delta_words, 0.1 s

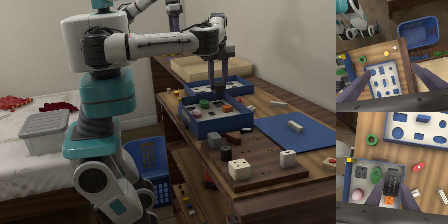R 170 380 1282, -3 99 10, 98 1 22, 41. L 15 220 1597, 0 100 0, -14 0 99, 128. Base. Camera 510, -4 35 94, 99 10 0

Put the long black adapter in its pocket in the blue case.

R right 1 down 31 away 3 tipaway 0 close 10 L right 0 tipaway 0 B500500500
